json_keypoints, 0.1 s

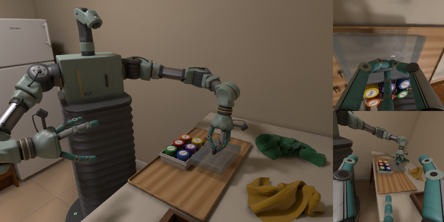R 472 -123 1066, -14 99 -7, 96 11 -27, 142, tips 0 -82 147, 71 41 147, -71 41 147. L 553 378 894, 11 -22 -97, 80 -56 22, 7, tips 0 8 145, 7 -2 142, -16 -12 146. Base. Camera 1115 -216 1384, -80 48 -37, 52 86 -1
{"right": {"points": [488.5, -241.5, 1074.1, 394.6, -132.1, 1087.8, 549.5, -113.7, 1043.7], "thumb": [0.0, -81.8, 146.7], "index": [70.7, 40.8, 146.7], "middle": [-70.7, 40.8, 146.7]}, "left": {"points": [540.2, 404.5, 1010.6, 564.0, 370.5, 897.2, 542.4, 385.8, 891.4], "thumb": [0.0, 8.2, 145.4], "index": [6.6, -1.6, 142.4], "middle": [-15.6, -11.9, 146.3]}, "base": [0.0, 0.0, 0.000]}

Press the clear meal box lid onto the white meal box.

{"right": {"points": [487.9, -241.8, 1074.2, 394.0, -132.4, 1088.0, 548.9, -114.0, 1043.9]}, "left": {"points": [505.5, 386.4, 1053.3, 528.5, 352.9, 939.7, 508.3, 367.2, 934.2], "thumb": [-1.0, -9.3, 134.4], "index": [-10.9, -0.6, 132.9], "middle": [9.9, 11.6, 125.8]}, "base": [-0.1, 0.0, 0.000]}
